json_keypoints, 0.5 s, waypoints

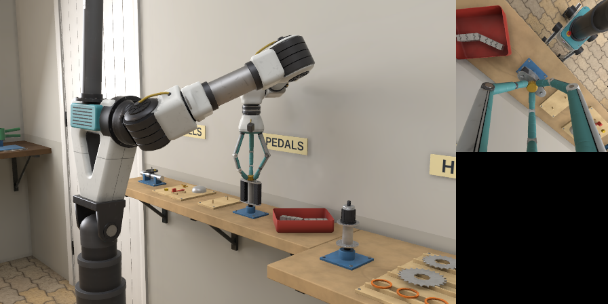R 493 -135 129, 0 0 -100, -19 98 0, 20, tips 0 -16 198, 14 8 199, -14 8 198. Camera -689 -1216 469, 70 70 -16, 71 -71 0
{"arm": {"points": [493.9, -134.6, 249.3, 497.3, -154.2, 129.3, 489.6, -115.1, 129.3], "thumb": [0.0, -16.4, 198.0], "index": [14.4, 7.9, 198.5], "middle": [-14.0, 8.2, 198.5]}}

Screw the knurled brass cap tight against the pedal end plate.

{"arm": {"points": [494.3, -135.2, 249.4, 490.0, -157.3, 129.4, 497.2, -112.8, 129.4], "thumb": [0.0, -19.8, 198.4], "index": [16.3, 9.0, 199.0], "middle": [-15.5, 9.9, 198.7]}}
